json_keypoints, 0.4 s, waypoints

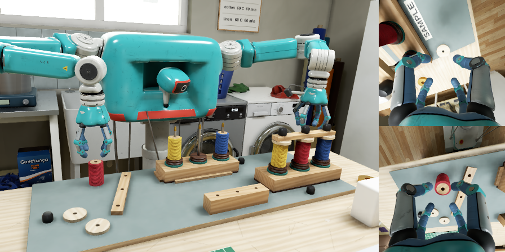R 321 -278 116, 0 0 -100, 81 59 -1, 50, tips 0 -32 123, 32 0 123, 0 32 123, -32 0 123. L 380 410 155, -1 -1 -100, -94 -35 1, 60, tips 0 37 123, 37 0 123, 0 -36 123, -37 0 123. Base. Camera 1123 -358 422, -88 39 -28, 39 92 5
{"right": {"points": [321.4, -277.8, 235.5, 292.5, -299.1, 115.8, 349.2, -257.5, 115.3], "thumb": [0.0, -31.9, 123.0], "index": [31.8, 0.0, 123.2], "middle": [0.0, 31.8, 122.8], "ring": [-32.2, 0.0, 122.8]}, "left": {"points": [381.7, 410.6, 275.5, 342.9, 395.8, 156.0, 417.6, 423.8, 154.9], "thumb": [0.0, 36.7, 123.3], "index": [36.7, 0.0, 123.0], "middle": [0.0, -36.4, 123.1], "ring": [-36.5, 0.0, 123.3]}, "base": [0.0, 0.0, 0.000]}

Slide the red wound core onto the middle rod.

{"right": {"points": [321.1, -275.5, 178.2, 292.2, -296.8, 58.5, 349.0, -255.2, 58.0], "thumb": [0.0, -32.0, 123.0], "index": [31.9, 0.0, 123.2], "middle": [0.0, 31.9, 122.8], "ring": [-32.3, 0.0, 122.8]}, "left": {"points": [381.6, 410.6, 275.4, 342.8, 395.7, 156.0, 417.6, 423.8, 154.9], "thumb": [0.0, 36.2, 123.5], "index": [36.5, 0.0, 122.9], "middle": [0.0, -36.5, 123.0], "ring": [-36.6, 0.0, 123.3]}, "base": [0.2, 0.0, 0.000]}
